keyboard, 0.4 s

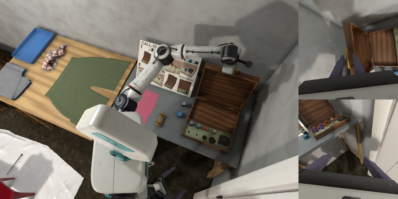R 68 1305 125, 63 56 53, 38 37 -85, 128. L 381 957 653, 36 89 29, -37 42 -83, 33. Base. Camera 2114, -7 89 45, 100 8 0

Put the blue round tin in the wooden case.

L> a4 r12 s3 z6
